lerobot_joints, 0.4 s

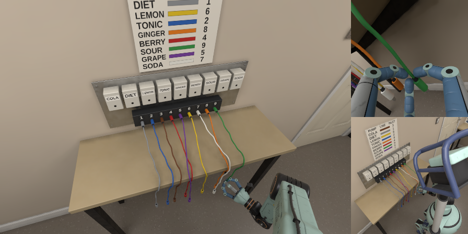R joints 50 108 67 105 95 -27, 385 -209 571, 91 42 -3, 18 -43 -88, 12, tips 0 -11 133, 15 8 133, -13 7 133. Torso joints 262. Base. Camera 52 187 1515, 69 -20 -69, -28 -96 0
{"j1.pos": 50.1, "j2.pos": 108.2, "j3.pos": 67.1, "j4.pos": 105.2, "j5.pos": 95.0, "j6.pos": -26.9, "grip.pos": 9, "thumb_x.pos": 0.0, "thumb_y.pos": -11.1, "thumb_z.pos": 132.9, "index_x.pos": 14.5, "index_y.pos": 7.9, "index_z.pos": 132.9, "middle_x.pos": -12.8, "middle_y.pos": 7.0, "middle_z.pos": 132.6, "t1.pos": 262.2, "forward.pos": 0.0, "left.pos": 0.0, "turn_left.pos": 0.0}

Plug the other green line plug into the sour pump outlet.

{"j1.pos": 50.1, "j2.pos": 108.2, "j3.pos": 67.1, "j4.pos": 105.2, "j5.pos": 95.0, "j6.pos": -26.9, "grip.pos": 5, "thumb_x.pos": 0.0, "thumb_y.pos": -2.3, "thumb_z.pos": 133.2, "index_x.pos": 14.5, "index_y.pos": 7.6, "index_z.pos": 132.6, "middle_x.pos": -13.1, "middle_y.pos": 7.6, "middle_z.pos": 133.1, "t1.pos": 262.1, "forward.pos": 0.1, "left.pos": 0.0, "turn_left.pos": 0.0}
